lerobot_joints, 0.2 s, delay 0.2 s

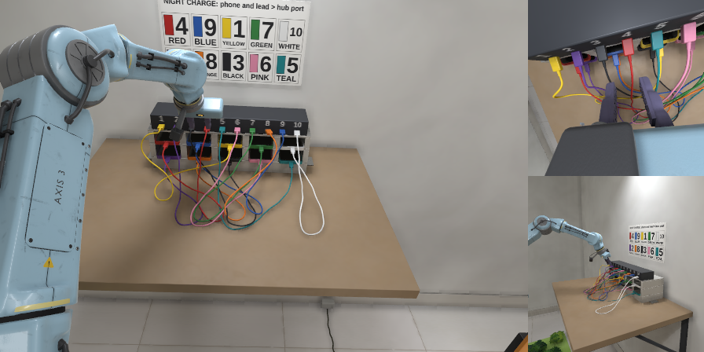R joints -32 48 -32 70 28 48 -43, 747 208 188, 46 18 -87, 36 -93 0, 30. Torso joints 537. Camera 15 -242 609, 78 27 -56, 36 -93 5
{"j1.pos": -32.4, "j2.pos": 48.4, "j3.pos": -31.9, "j4.pos": 70.1, "j5.pos": 28.0, "j6.pos": 48.4, "j7.pos": -43.1, "grip.pos": 42, "t1.pos": 536.8}

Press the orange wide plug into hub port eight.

{"j1.pos": -20.4, "j2.pos": 48.8, "j3.pos": -27.4, "j4.pos": 65.3, "j5.pos": 27.6, "j6.pos": 51.9, "j7.pos": -52.0, "grip.pos": 42, "t1.pos": 536.8}
